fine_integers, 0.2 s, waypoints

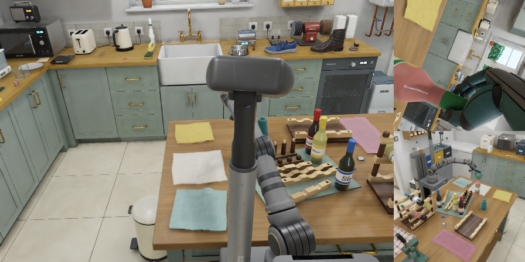R 742 44 292, 45 -74 -50, 85 52 0, 18, tips 14 24 104, 20 56 105, 6 53 105. Base. Camera -539 232 908, 86 2 -51, 0 -100 -4
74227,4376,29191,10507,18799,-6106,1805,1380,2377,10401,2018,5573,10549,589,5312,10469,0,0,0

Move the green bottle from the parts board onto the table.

75148,4597,25864,10387,18867,-6070,336,1311,4374,9703,1821,4260,10129,526,4636,10157,5,3,0
